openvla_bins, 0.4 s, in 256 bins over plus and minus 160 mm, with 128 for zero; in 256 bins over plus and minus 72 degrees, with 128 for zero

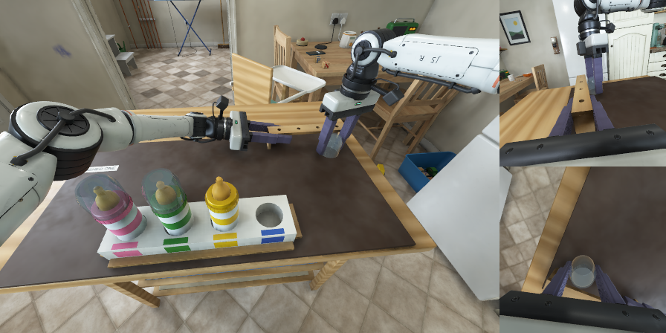R 236 -57 574, -3 69 72, -93 24 -27, 55. L 106 -96 583, 98 6 20, 10 72 -69, 36. Base. Head 0 46. Camera 1260, 0 -70 -72

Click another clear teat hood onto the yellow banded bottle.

120 130 126 128 134 134 80 131 127 129 128 128 128 0 128 128 128 128 128
